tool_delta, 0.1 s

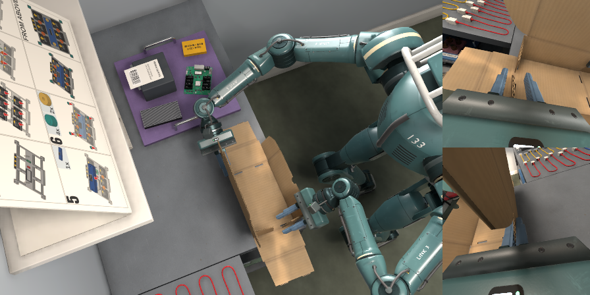R -43 1433 499, 34 41 -84, -93 4 -36, 3. L 121 1431 336, -79 54 -31, -36 1 93, 36. Base. Camera 2301, -4 93 37, 100 4 0

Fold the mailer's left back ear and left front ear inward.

R498500501500500500497 L503500510500499500494 B500500500
